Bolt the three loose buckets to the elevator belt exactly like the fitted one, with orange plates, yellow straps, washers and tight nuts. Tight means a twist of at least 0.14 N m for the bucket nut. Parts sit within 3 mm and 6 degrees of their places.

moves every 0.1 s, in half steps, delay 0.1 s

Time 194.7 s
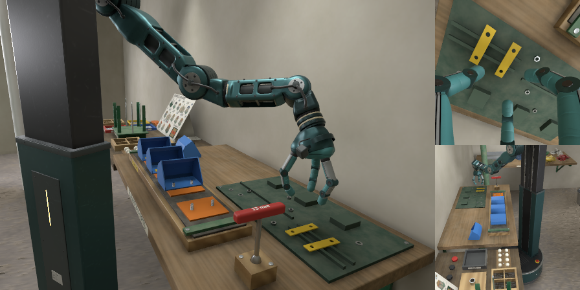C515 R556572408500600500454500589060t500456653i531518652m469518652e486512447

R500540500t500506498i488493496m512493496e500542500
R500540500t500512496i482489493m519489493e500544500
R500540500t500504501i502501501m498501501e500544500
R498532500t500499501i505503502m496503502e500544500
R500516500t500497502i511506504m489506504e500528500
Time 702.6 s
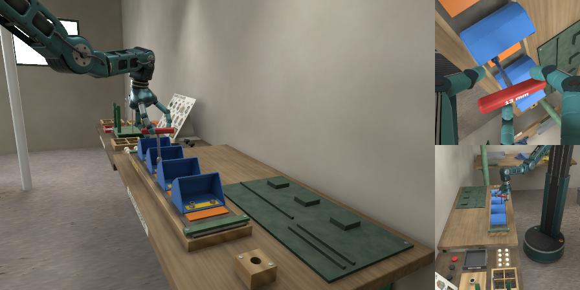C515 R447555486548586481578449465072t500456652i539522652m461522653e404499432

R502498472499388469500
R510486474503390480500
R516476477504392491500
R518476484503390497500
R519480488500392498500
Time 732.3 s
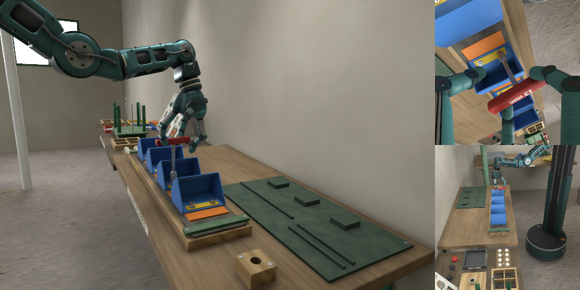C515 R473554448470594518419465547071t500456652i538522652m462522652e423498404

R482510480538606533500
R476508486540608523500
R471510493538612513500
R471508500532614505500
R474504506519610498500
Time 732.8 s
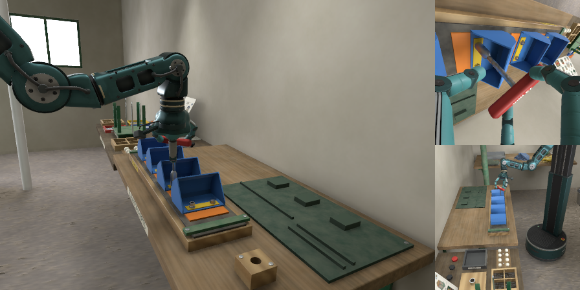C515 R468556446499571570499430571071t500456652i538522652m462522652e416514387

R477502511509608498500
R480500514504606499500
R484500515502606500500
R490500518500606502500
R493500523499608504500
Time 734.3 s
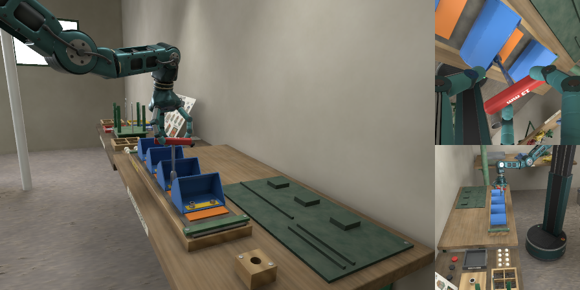C515 R466554455529589466555455430071t500456652i538522652m462522652e417497412

R483512484475400464500
R491508477486400464500
R498500471493398470500
R502488472497396479500
R508480475501394488500
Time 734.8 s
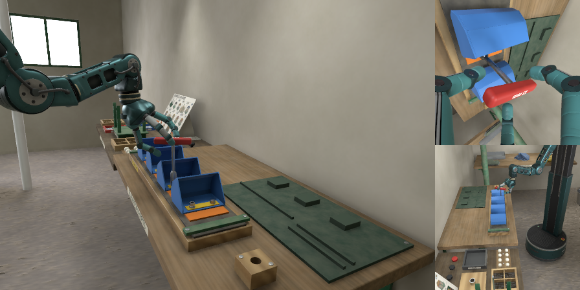C515 R464555450572569505569428503071t500456652i538522652m462522652e399517398

R511476480501394494500
R514480485500392498500
R517486488498392498500
R523490489498392500500
R525496491493392503500
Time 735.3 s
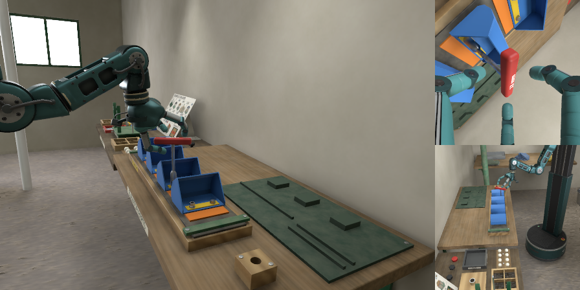C515 R466550447537566565532425558071t500456652i538522652m462522652e400523383

R523496497485392501500
R522494503474396498500
R521492507465398492500
R518488512463400483500
R513500515463402473500
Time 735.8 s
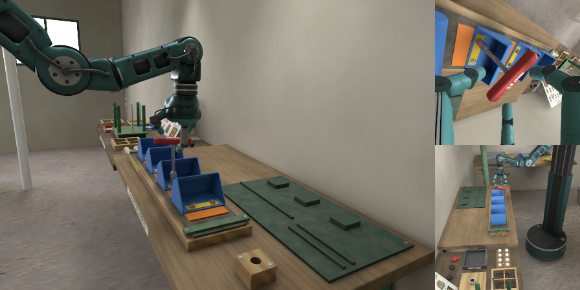C515 R471549446473580553463440571071t500456652i538522652m462522652e424506392

R511524517467404466500
R504536509481440477500
R495528495505516505500
R489518485523576524500
R486512480535598528500
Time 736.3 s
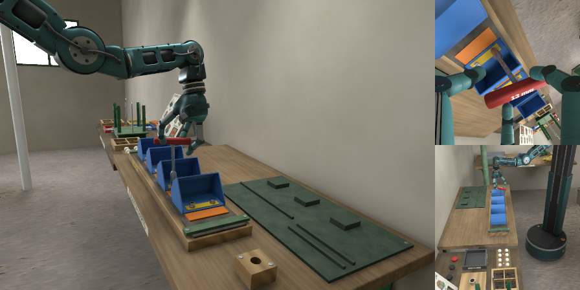C515 R472554448467589530433455559071t500456652i538522652m462522652e427496402

R481512483538600523500
R476510490536600514500
R471508500531602507500
R470504505522604501500
R475502509513604499500
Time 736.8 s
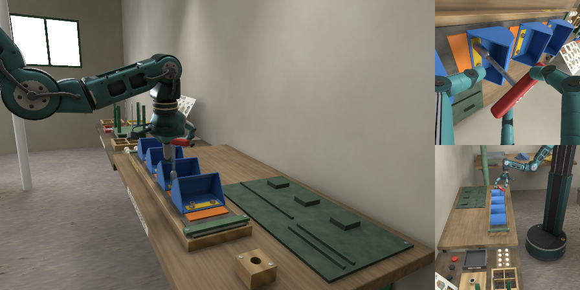C515 R467556446516568572514427566072t500456652i538522652m462522652e407520382

R481500510504604499500
R485500513502604498500
R488500518500604500500
R489500520500604502500
R493500523499604506500
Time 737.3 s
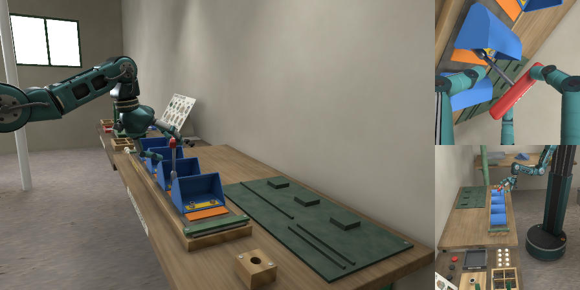C515 R464556449569566528561425525072t500456652i538522652m462522652e395523388

R497498524499606512500
R503494523503606523500
R507492522509602533500
R512488519518600537500
R513488513526598537500
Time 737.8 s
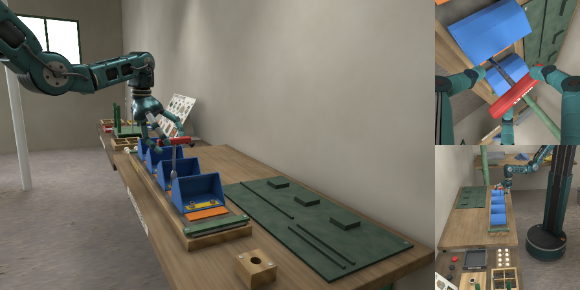C515 R464555454549582469568442454072t500456652i538522652m462522652e409503411

R516488510534598532500
R515490506533584526500
R510494502522548513500
R502500500507514504500
hold
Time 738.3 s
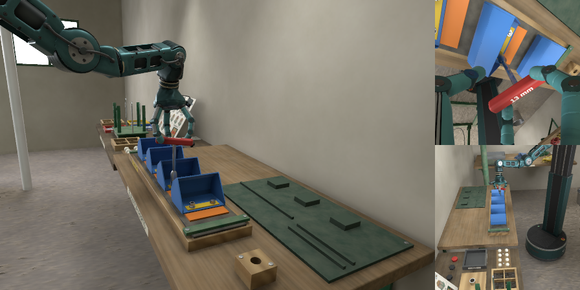C515 R467553456513595470536467413072t500456652i538522652m462522652e420496410

hold
R491504496482458488500
R484510490468418476500
R480512487466404470500
R482510481471402465500
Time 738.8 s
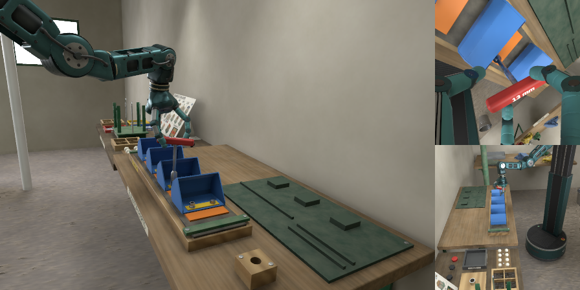C515 R465555454542585467565447446072t500456652i538522652m462522652e412502411

R486508478481402465500
R493504476489400467500
R500492473496396474500
R506482475500394484500
R512476476502394492500
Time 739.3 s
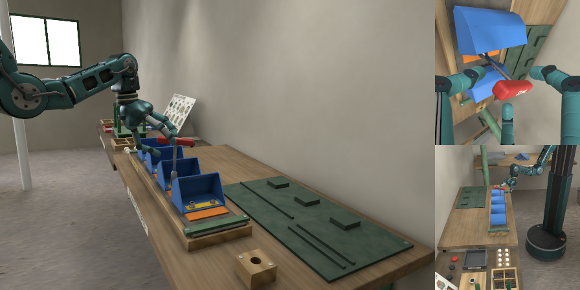C515 R464554450572568513567426512072t500456652i538522652m462522652e397519395

R515478481500392498500
R518484486500392500500
R519490488500392500500
R522494493496392501500
R524496495487392501500
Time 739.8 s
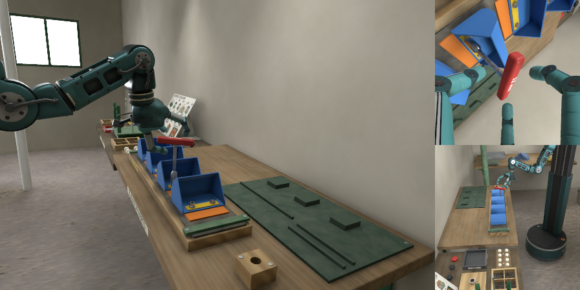C515 R467550446528566569526425561071t500456652i538522652m462522652e402522382

R524494501478394499500
R523492505470396495500
R518490510464400486500
R515494514462402477500
R511514517464404469500
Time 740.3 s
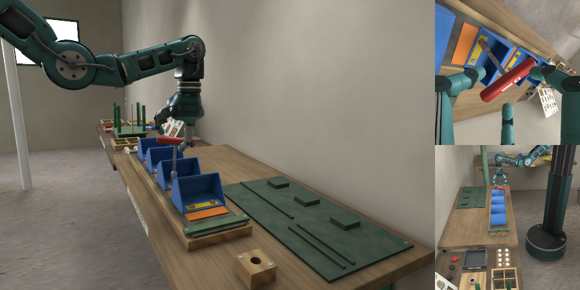C515 R472549447470583547454444569071t500456652i538522652m462522652e425503394

R507532514472416469500
R500532502495484493500
R491522488518558519500
R486516480530592529500
R484512482537598527500
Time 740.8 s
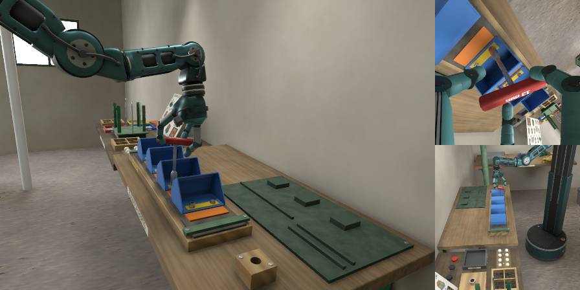C515 R472555447468587537442451565071t500456652i538522652m462522652e427498400

R478508489537600517500
R472508496533600508500
R471506502524604501500
R474504506516606500500
R479500510509604498500
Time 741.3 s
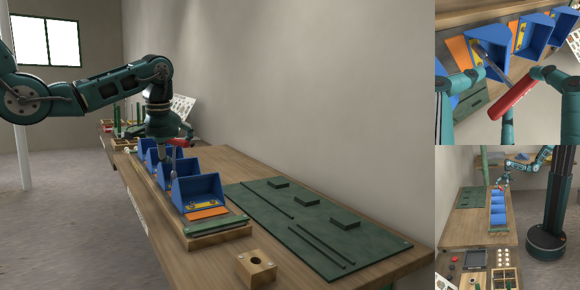C515 R466556447525567570521426564072t500456652i538522652m462522652e403522382

R485500513504602499500
R486500517502602500500
R487500520500604502500
R491500521499606506500
R497498524500606510500
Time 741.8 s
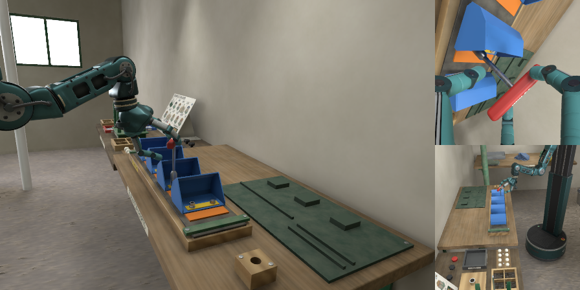C515 R464556450572567520565426518072t500456652i538522652m462522652e395522391

R501496525502606519500
R505492524506604528500
R510490521512600536500
R513490515522598538500
R516488510531598534500
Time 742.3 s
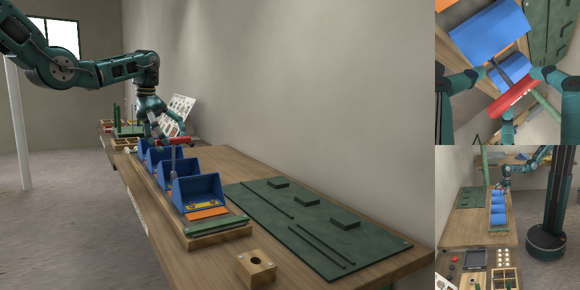C515 R464555454548582468568443453072t500456652i538522652m462522652e408505410

R517488508535592528500
R504496501514532511500
R487506493482454488500
R480512489470412471500
R481512485471402465500
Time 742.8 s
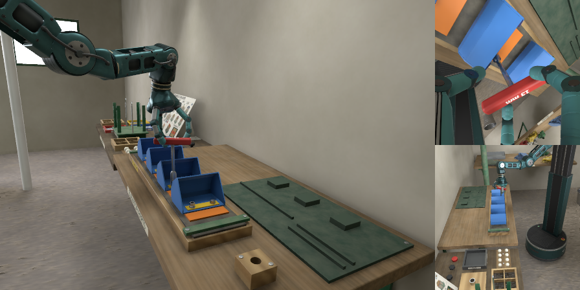C515 R465555455533588466559452435072t500456652i538522652m462522652e416497412

R486508478477400464500
R492506473487398466500
R500496473496398472500
R506484475500396482500
R509476477500394490500
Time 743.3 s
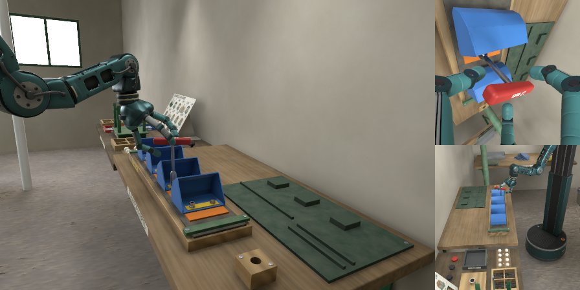C515 R464555450573568510568427508072t500456652i538522652m462522652e397518396

R513476480501392496500
R516482485500392498500
R519490488498392500500
R523494491496392501500
R524496493489392502500
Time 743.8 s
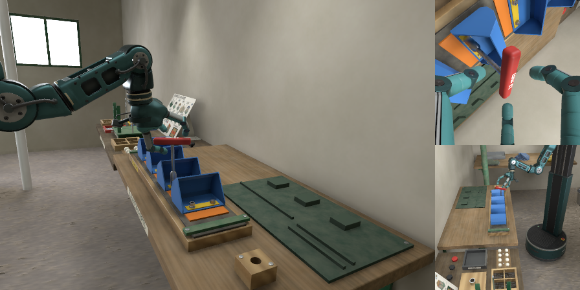C515 R467550447531566568528425560071t500456652i538522652m462522652e401522382

R523494499480394499500
R523492505472396496500
R521492509466400488500
R516492512461402481500
R511508515464402471500
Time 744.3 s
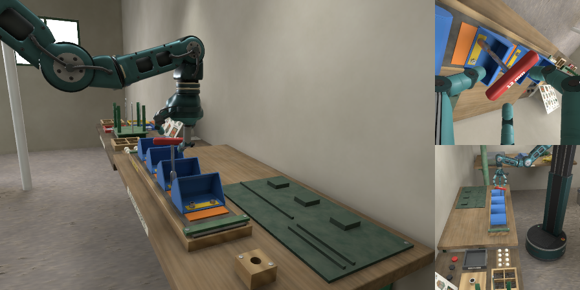C515 R472549446471582549457443570071t500456652i538522652m462522652e425504393

R508530518469406464500
R503530513480436473500
R501514506
R500504500499496496500
hold
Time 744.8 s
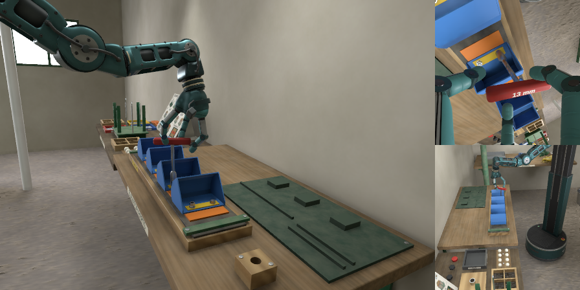C515 R474553448470594514415467542071t500456652i538522652m462522652e426495405

hold
R495506493512542517500
R489510485525582532500
R486512480534596532500
R482512481535598526500
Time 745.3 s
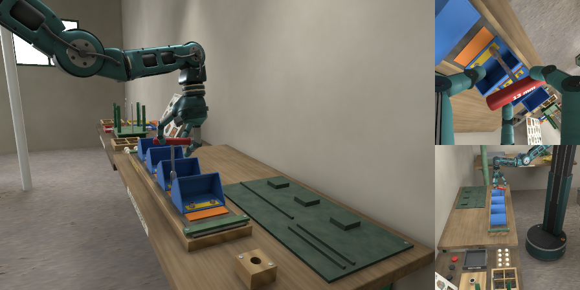C515 R472555447468587538442450565071t500456652i538522652m462522652e427498400

R478510489535598516500
R474508496533600508500
R473504502526604502500
R474502506516606500500
R479502510509604498500
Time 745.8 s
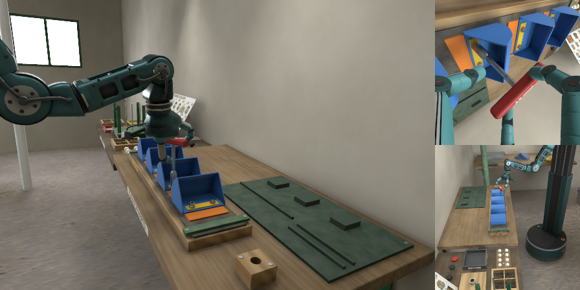C515 R467556446517568571515427566072t500456652i538522652m462522652e409519383

R483500512504602499500
R486500517502604500500
R489500520500604502500
R493500521499604506500
R497498524500606510500
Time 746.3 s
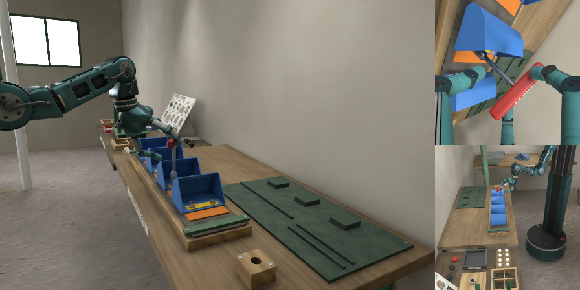C515 R464556450571567520565426518072t500456652i538522652m462522652e395522391

R501494525500606518500
R503492523504604528500
R508490518515600534500
R513490515522598538500
R516488510531598536500
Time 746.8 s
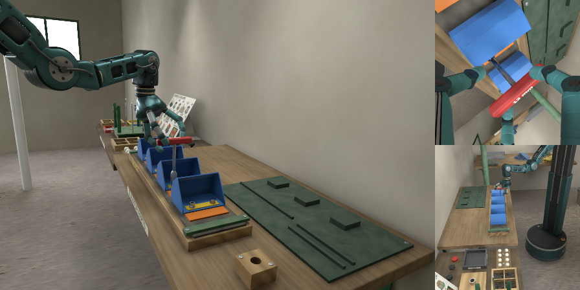C515 R465555455542584466565446446072t500456652i538522652m462522652e412501412

R519488508535592528500
R506498501514532509500
R487506493484454488500
R478512487469412472500
R481512485471402465500
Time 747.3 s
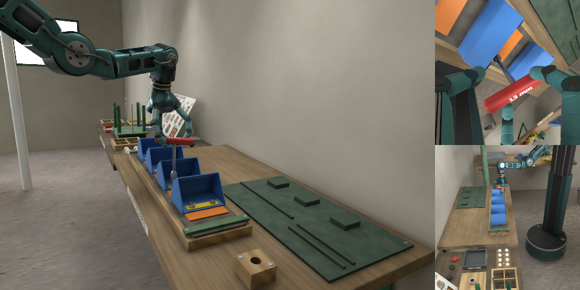C515 R465555455533588466559453435072t500456652i538522652m462522652e416498412

R486510480478400462500
R492506473487400466500
R500496471496396474500
R506482473500394482500
R509476477500394490500
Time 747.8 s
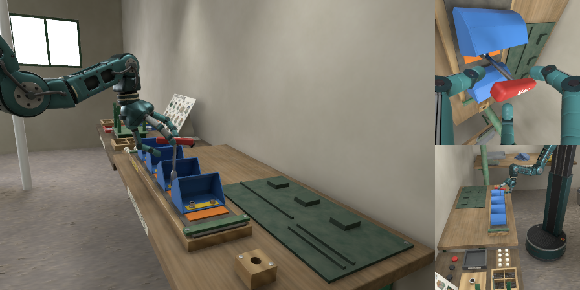C515 R464555450572568511568427509072t500456652i538522652m462522652e398518396

R512476482501392496500
R516482485500392498500
R519490488500392498500
R523494491496392501500
R524496495489394502500
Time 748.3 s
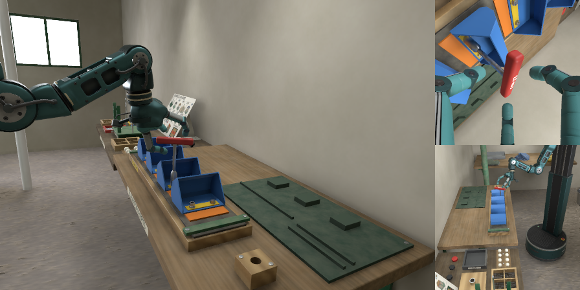C515 R467550446531566568527425560072t500456652i538522652m462522652e401522382

R525494499480396499500
R524492503472396496500
R519490508466398488500
R515492514462402479500
R512510517464404471500
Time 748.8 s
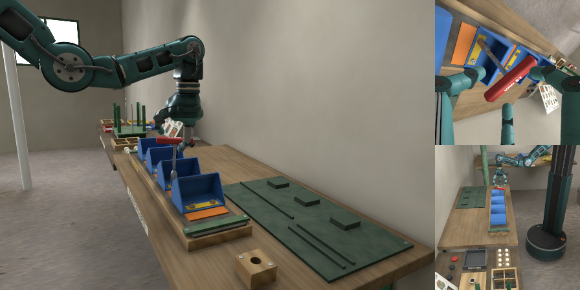C515 R472549446471582549457443570072t500456652i538522652m462522652e425504393

R509532516469408466500
R499534504489468487500
R492522490513546515500
R488516481531588528500
R484512482537598527500
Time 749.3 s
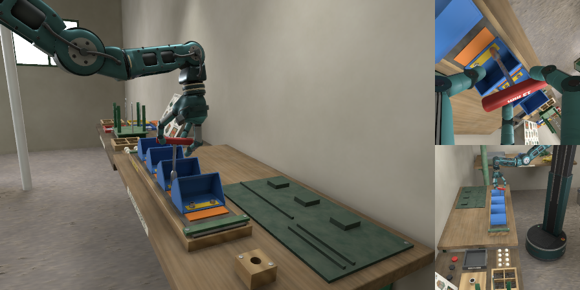C515 R472555447468586541446448567072t500456652i538522652m462522652e426500397

R478510487537600519500
R475508494534602512500
R471508502526602504500
R472504506516604500500
R477502509511604498500
